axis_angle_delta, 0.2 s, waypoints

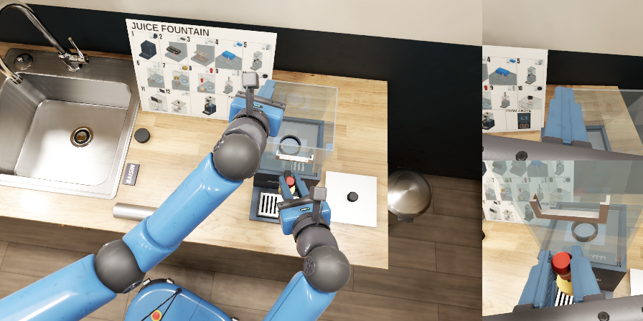R 667 -131 287, 64 54 -55, 64 -77 -1, 22. L 798 -7 394, 87 14 -47, 17 -99 0, 0. Base. Camera 463 -135 992, 27 17 -95, 47 -88 -2

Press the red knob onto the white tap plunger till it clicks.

right position: 0.1 0.0 -0.3; rotation: 0.27 -0.74 0.62 0.2; gripper: 0.0
left position: 0.0 0.0 -0.5; rotation: -0.23 -0.22 0.95 0.4
base: 0.0 0.0 0.0
